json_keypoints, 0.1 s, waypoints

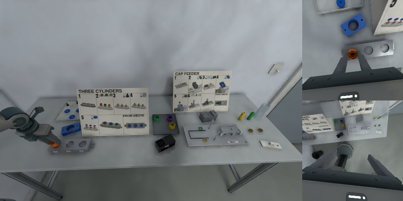R 488 -187 705, 0 0 -100, 0 -100 0, 128. L 384 628 67, 17 4 -98, 25 -97 0, 39. Base. Camera 136 20 702, 73 16 -66, 22 -98 0
{"right": {"points": [487.8, -187.1, 824.5, 487.5, -113.3, 704.4, 487.5, -261.3, 704.6]}, "left": {"points": [363.9, 622.6, 185.1, 391.4, 599.5, 66.9, 376.7, 656.4, 66.9]}, "base": [0.0, 0.0, 0.000]}

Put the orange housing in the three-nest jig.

{"right": {"points": [487.2, -187.1, 824.9, 487.1, -113.1, 704.9, 487.1, -261.1, 704.9]}, "left": {"points": [365.5, 621.7, 177.7, 391.9, 604.1, 59.6, 379.7, 649.6, 59.5]}, "base": [-0.3, -0.3, 0.000]}
